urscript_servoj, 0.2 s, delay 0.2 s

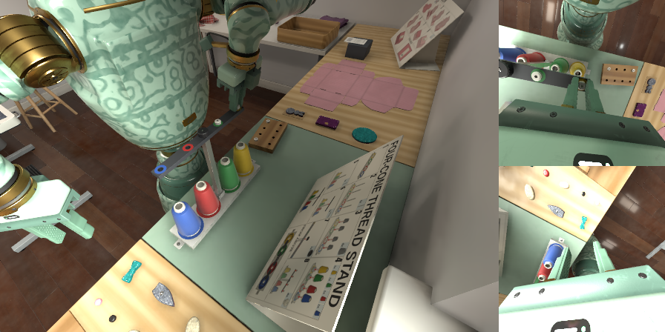R joints 138 105 -124 135 130 -123 123, 288 -417 242, 1 2 -100, -74 -67 -2, 42. L joints 101 18 -89 109 145 -111 -52, 339 22 275, -25 1 -97, 1 100 1, 14. Torso joints 331. Base. Camera 668 -370 604, -41 52 -75, 83 56 -6
servoj([2.4009, 1.8364, -2.1702, 2.3500, 2.2684, -2.1500, 2.1474]) # right
rq_move(157) # right
servoj([1.7551, 0.3061, -1.5471, 1.9026, 2.5246, -1.9421, -0.9113]) # left
rq_move(221) # left
set_torso([0.331])
set_base([0.000, 0.000, 0.0000])

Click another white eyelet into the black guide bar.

servoj([2.4005, 1.8361, -2.1659, 2.3512, 2.2730, -2.1535, 2.1507]) # right
servoj([1.7634, 0.3039, -1.5421, 1.9074, 2.5322, -1.9360, -0.9069]) # left
rq_move(254) # left
set_base([0.000, 0.000, -0.0009])
